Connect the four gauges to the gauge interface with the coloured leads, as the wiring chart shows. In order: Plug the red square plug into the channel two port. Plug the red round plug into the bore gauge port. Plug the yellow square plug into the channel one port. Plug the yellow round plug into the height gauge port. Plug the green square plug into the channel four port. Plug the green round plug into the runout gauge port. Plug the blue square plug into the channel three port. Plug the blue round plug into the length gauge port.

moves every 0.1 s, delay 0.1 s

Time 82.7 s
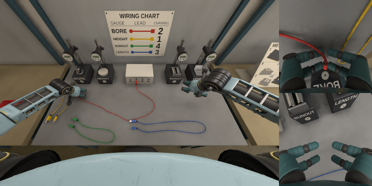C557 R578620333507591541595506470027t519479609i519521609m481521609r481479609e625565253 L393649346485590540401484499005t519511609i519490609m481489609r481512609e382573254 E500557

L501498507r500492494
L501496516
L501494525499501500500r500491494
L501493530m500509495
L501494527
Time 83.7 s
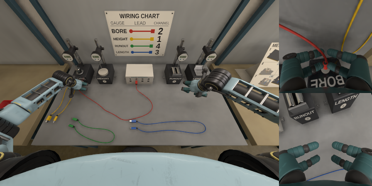C557 R578620333507591541595506470027t519479609i519521609m481521609r481479609e625565254 L393647358485591539401484500005t519511609i519490609m481489609r481511609e388578263 E500557

hold
hold
L500500505
L500499509
L500499512
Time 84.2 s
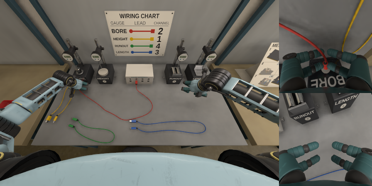C557 R578620333507591541595506470027t519479609i519521609m481521609r481479609e625565254 L393647358485591539401484500005t519511609i519490609m481489609r481511609e389578264 E500557

L500500513m500509494r500491495
L500501510
hold
hold
Lm500508496r500492497
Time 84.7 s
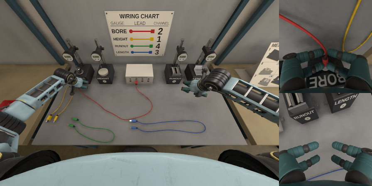C557 R578620334507591541595506470027t519479609i519521609m481521609r481479609e625566254 L393647362485591540401484500005t519511609i519490609m481490608r481510608e390579267 E500557

R500500500 Lm500507496
hold
Lr500493497
hold
Lm500507497
L500502499
L500502495m500506497r500493497
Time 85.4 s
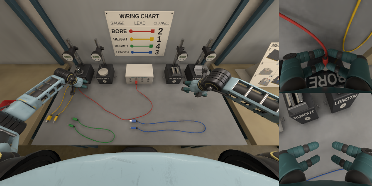C557 R578620334507591541595506470027t519479609i519521609m481521609r481479609e625566254 L393647362485591540401484500005t519511609i519490609m481490608r481510608e390579267 E500557

L500502493r500493497
L500503492
hold
L500502494m500505497r500494497
hold
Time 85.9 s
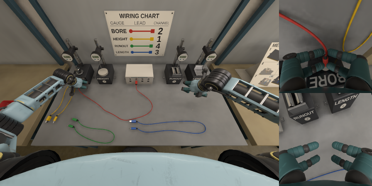C557 R578620333507591541595506470027t519479609i519521609m481521609r481479609e625565253 L393646360485591540401484500005t519511609i519490609m481491609r481510609e389578264 E500557

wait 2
Lm500504497
hold
Lr500495497
Lt500506500i500494500m500498498r500501497
Li500493500m500496498r500503497
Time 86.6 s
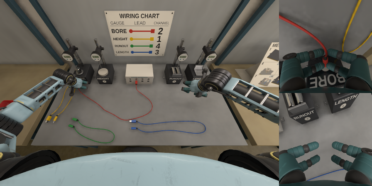C557 R578620333507591541595506470027t519479609i519521609m481521609r481479609e625565253 L393647360485591539401484500007t519512609i519489609m481490608r481510609e389578264 E500557

Lm500495499r500505498
Lm500494500r500505500
Lt500501500m500496501r500505501
Lm500497502r500503502
Lr500502502
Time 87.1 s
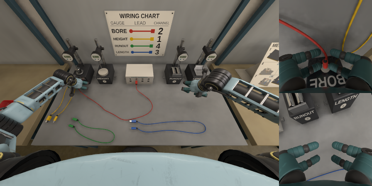C557 R578620333507591541595506470027t519479609i519521609m481521609r481479609e625565253 L393647360485591539401484500018t519517609i519483609m481484608r481516608e389578264 E500557

L501495496
L502489493t500506500i500494500m500494500r500507501
L503479488t500516507i500484508m500484508r500517508
L505472485501500500500t500524518i500472522m500472522r500528522
L505473486501500501500t500525520i500477520m500477520r500523520
L504478489
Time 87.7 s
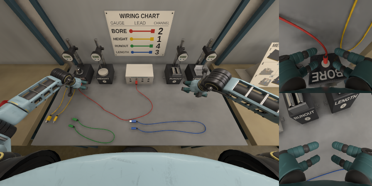C557 R578620333507591541595506470027t519479609i519521609m481521609r481479609e625565253 L394641356485590540401484500056t519536622i519464623m481465623r481535623e385574260 E500557

L502486493501500500500i500492505m500491505r500508505
Lm500495502
Li500497501r500503501
L500499499500500500500
hold
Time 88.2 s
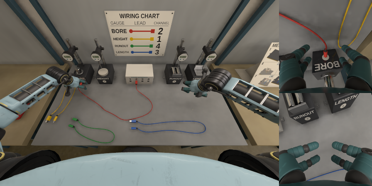C557 R578620333507591541595506470027t519479609i519521609m481521609r481479609e625565253 L395636354485590541401483500080t519548631i519452631m481452631r481548631e384573259 E500557

hold
Lt500495498i500505497m500505498r500495497
Lt500488489i500513487m500512488r500488487
Lt500484485i500515485m500514486r500485485
Lt500485484i500515484m500516484r500485484
Lt500490488i500511488m500512487r500489488
Lt500492492i500509491m500509490r500491491
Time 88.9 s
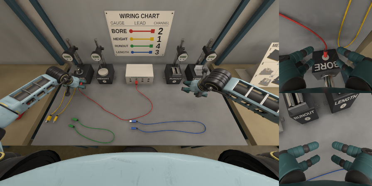C557 R578620333507591541595506470027t519479609i519521609m481521609r481479609e625565253 L395636354485590541401483500044t519530615i519469616m481469617r481531616e384573259 E500557

Lt500492496i500508495m500508494r500492495
Lt500497498i500504497m500507497r500496497
Lt500496500i500503499m500503499r500497499
Lt500499499i500502499m500501499r500498499
Lt500496498i500506497m500504497r500494497
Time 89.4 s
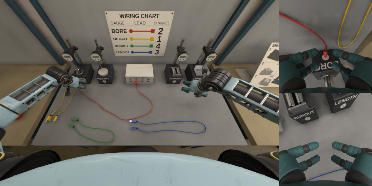C557 R578620333507591541595506470027t519479609i519521609m481521609r481479609e625565253 L395636354485590541401483500027t519521609i519478609m481478609r481523609e384573259 E500557

Lt500499499i500502499m500503499r500498499
Lt500497498i500505497m500506497r500495497
Lt500501501i500499501m500500501r500501501
hold
Li500498502
Lr500501501
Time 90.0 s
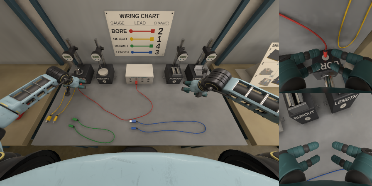C557 R578620333507591541595506470027t519479609i519521609m481521609r481479609e625565253 L395636354485590541401483500024t519520609i519480609m481480609r481520609e384573259 E500557

Lm500499501
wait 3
L500499499
hold
hold
L498506500t500501500i500498500m500498500r500501500
L497514502
L496524505i500499500
L496529507500500499500t500494500i500506500m500506500r500494500
L496527508t500497500i500502499m500503499r500498499
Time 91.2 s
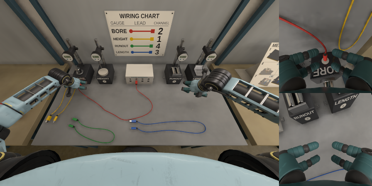C557 R578620333507591541595506470027t519479609i519521609m481521609r481479609e625565253 L394643356485590540401484500024t519520609i519479609m481479609r481520609e386575260 E500557

L497521507t500494497i500510495m500510495r500490495
L498512504t500495500i500505500m500505500r500495500
L499506501t500496501
Lt500497502i500503503m500503503r500498503
Lt500499500i500501500m500501500r500499500
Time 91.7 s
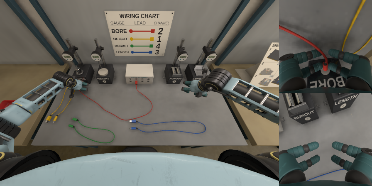C557 R578620333507591541595506470027t519479609i519521609m481521609r481479609e625565253 L393648358485590540401484500010t519513609i519487609m481487609r481513608e388578262 E500557

Lt500495496i500508494m500509494r500491494
Lt500491492i500514488m500515487r500485488
Li500512490m500514488r500486489
Lt500497497i500505496m500511491r500489491
Lt500501501i500499502m500507495r500493495
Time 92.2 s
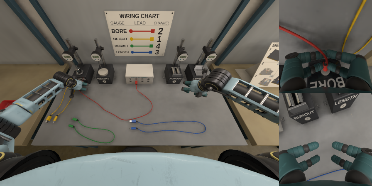C557 R578620333507591541595506470027t519479609i519521609m481521609r481479609e625565253 L393648358485590541401484500000t519507604i519496602m481489607r481511607e388578262 E500557

Lt500505502i500494504m500503498r500498498
Lt500506504i500491506m500499501r500501501
Li500492504
Lt500500501i500499500m500503497r500497498
Lt500495497i500507495m500509494r500491494
Lt500491493i500513490m500514489r500486489
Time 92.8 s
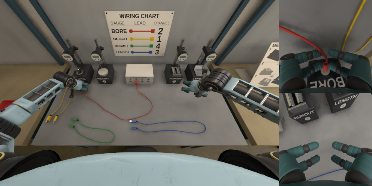C557 R578620333507591541595506470027t519479609i519521609m481521609r481479609e625565253 L393648358485590541401484500008t519512608i519488607m481487608r481512608e388578262 E500557

Lt500493494i500511492r500487490
Lt500497498i500505497m500511491r500489492
Lt500501501i500499502m500507495r500493495
Lt500504502i500494504m500503498r500498498
Lt500506504i500491506m500499501r500501501
Lt500505503i500492504
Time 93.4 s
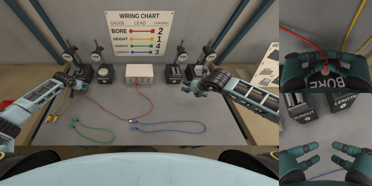C557 R578620333507591541595506470027t519479609i519521609m481521609r481479609e625565253 L393648358485590541401484500000t519509606i519493604m481488607r481512607e388578262 E500557

Li500495503
Lt500500501i500499502m500499501r500501501
Lt500498499i500504499m500503498r500497498
Lt500494496i500510494m500509494r500491494
Lt500491493i500515489m500515489r500485489
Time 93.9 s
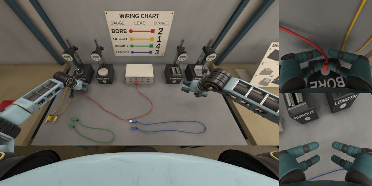C557 R578620333507591541595506470027t519479609i519521609m481521609r481479609e625565253 L393648358485590541401484500004t519511607i519491607m481488608r481512607e388578262 E500557

Li500511491
Lt500497498i500505497m500511492r500489492
Lt500501501i500499501m500507495r500493495
Lt500504503i500494504m500503499r500498499
Lt500505503i500492504m500500501r500500501
hold
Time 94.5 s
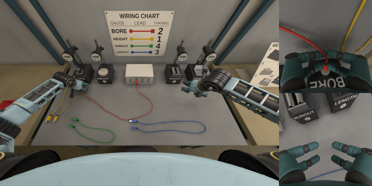C557 R578620333507591541595506470027t519479609i519521609m481521609r481479609e625565253 L393648358485590541401484500002t519511607i519492606m481488608r481512608e388578262 E500557

Lt500501500i500499500m500503498r500496498
Lt500496498i500505497m500508495r500492495
Lt500492495i500511493m500512491r500488491
Lm500512491r500488491
Lt500497498i500505497m500510492r500490492
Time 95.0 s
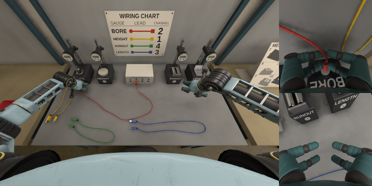C557 R578620333507591541595506470027t519479609i519521609m481521609r481479609e625565253 L393648358485590541401484500000t519507605i519496603m481489608r481511607e388578262 E500557

Lt500503505i500494506m500500502r500499502
Lt500504504i500493505
Lm500501502r500499502
Lt500502501i500497502
Lt500503500i500497501m500500501r500500501
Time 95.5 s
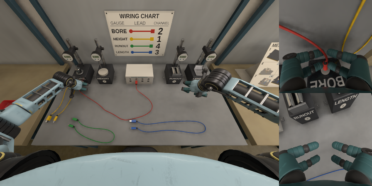C557 R578620333507591541595506470027t519479609i519521609m481521609r481479609e625565254 L393648358485590541401484500006t519512609i519489609m481488610r481512610e388578263 E500557

Lt500502500m500500499
Lt500499500i500500501m500502499r500498499
hold
Lm500503499r500497499
Li500501500
Lm500504500r500497499
Lr500496499
Lm500504499
Lr500496498
Lr500495498
Lm500504498r500495497
hold
Lm500505498
Lr500494497
hold
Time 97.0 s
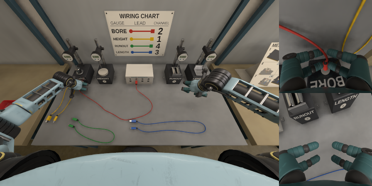C557 R578620333507591541595506470027t519479609i519521609m481521609r481479609e625565253 L393648358485590541401484500005t519511609i519489609m481489610r481512610e388578263 E500557

Lm500505497
L499499500r500494496
L500498500
L500497500r500493496
Lm500506497
L500498503
L500499507r500493496
L500499510m500506496
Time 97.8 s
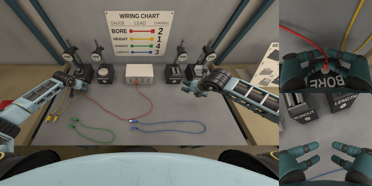C557 R578620333507591541595506470027t519479609i519521609m481521609r481479609e625565254 L393647359485590541401484500005t519511609i519489609m481488610r481511610e389578263 E500557

L500500511r500493496
L500501509m500507496r500493496
hold
hold
Lm500505498r500495498
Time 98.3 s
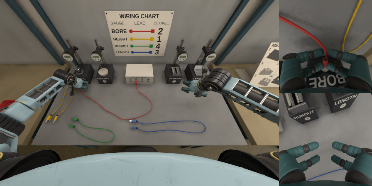C557 R578620334507591541595506470027t519479609i519521609m481521609r481479609e625566254 L393647362485590541401484500005t519511609i519489609m481490608r481509608e390579266 E500557

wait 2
L500502498m500505499
L500502494r500496499
L499502493
L499502493
hold
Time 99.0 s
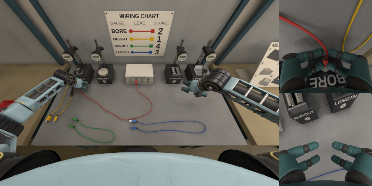C557 R578620333507591541595506470027t519479609i519521609m481521609r481479609e625565253 L393647360485590541401484500005t519511609i519489609m481490609r481510609e389578264 E500557

hold
L499502495m500503498
hold
Lr500496499
hold
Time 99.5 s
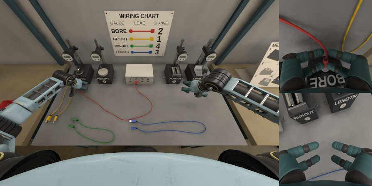C557 R578620333507591541595506470027t519479609i519521609m481521609r481479609e625565253 L393647359485590541401484500005t519511609i519489609m481490609r481510609e389578263 E500557

L500502498m500503499r500497499
L500500499
L500499500t500510500i500490500m500491499r500509499
Lm500489499r500511499
Lm500487499r500513499
Lm500493500r500507500
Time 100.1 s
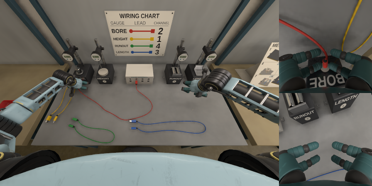C557 R578620333507591541595506470027t519479609i519521609m481521609r481479609e625565253 L393647359485590541401484500023t519520609i519481609m481481608r481519608e389578263 E500557

Lm500497501r500503501
Lt500501500m500500501r500500501
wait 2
L500500498497499500500
L500500497492499500500
L500500497484497500500
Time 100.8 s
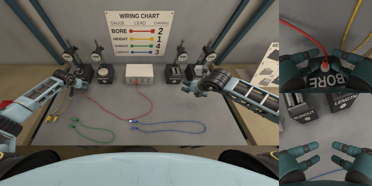C557 R578620333507591541595506470027t519479609i519521609m481521609r481479609e625565253 L393647359485591538401484499026t519521609i519479609m481479609r481521609e390578265 E500557

L500500495476496500500
L501499495472495500500
L501498495474496500500
L502497496481497501500
hold
